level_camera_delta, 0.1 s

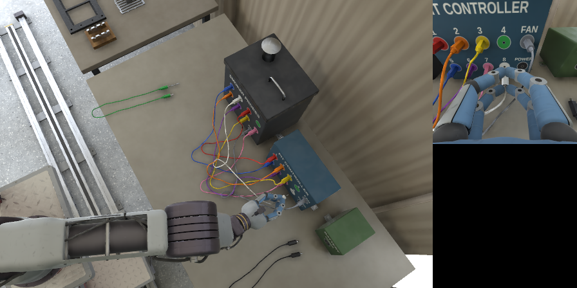R 217 1102 165, 81 35 48, 51 -1 -86, 0, tips 19 -5 146, 18 6 146, -18 9 147, -18 -8 147. Base. Camera 1175, 0 95 32, 100 0 0

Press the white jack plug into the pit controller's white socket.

R499502500500500500500t500510495i500486493m500484493r500516493 B500500500
